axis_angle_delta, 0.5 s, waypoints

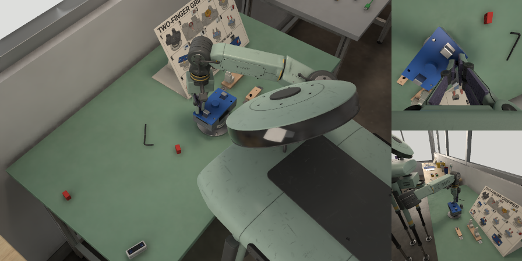R 560 -136 119, 0 0 -100, 54 84 0, 6. Base. Camera -106 454 1173, 45 -39 -80, -65 -76 0

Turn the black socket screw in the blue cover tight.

position: -0.1 0.1 0.0; rotation: 0.00 0.00 -1.00 62.9; gripper: 0.7
base: 0.0 0.0 0.0
